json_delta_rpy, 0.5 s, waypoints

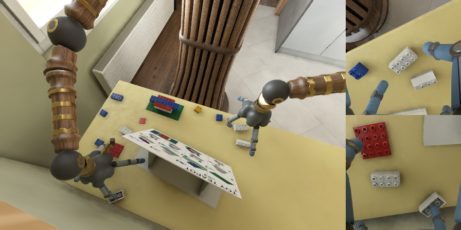R 775 -200 745, -12 4 -99, 81 58 -8, 194, tips 0 -106 179, 144 0 160, 0 108 178, -146 0 158. L 360 305 750, 0 0 -100, -35 94 0, 106, tips 0 62 179, 146 0 158, 0 -63 179, -146 0 157. Base. Camera 785 94 1493, -43 -16 -89, -35 94 0

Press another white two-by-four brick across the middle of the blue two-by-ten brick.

{"right": {"position": {"x": -45.7, "y": -20.2, "z": -1.5}, "rotation": {"roll": -0.3, "pitch": 0.6, "yaw": 0.0}, "grip": 0.97, "thumb": {"thumb_x": 0.0, "thumb_y": 0.1, "thumb_z": 0.0}, "index": {"index_x": 3.7, "index_y": 0.0, "index_z": -3.7}, "middle": {"middle_x": 0.2, "middle_y": -4.9, "middle_z": 2.3}, "ring": {"ring_x": 0.0, "ring_y": 0.0, "ring_z": 0.1}}, "left": {"position": {"x": 0.0, "y": 0.2, "z": 0.1}, "thumb": {"thumb_x": 0.0, "thumb_y": 0.2, "thumb_z": 0.0}, "index": {"index_x": 0.1, "index_y": 0.0, "index_z": -0.1}, "middle": {"middle_x": 0.0, "middle_y": -0.1, "middle_z": -0.1}, "ring": {"ring_x": -0.3, "ring_y": 0.0, "ring_z": -0.3}}, "base": {"forward": -0.1, "left": -0.1, "turn_left": 0.0}}
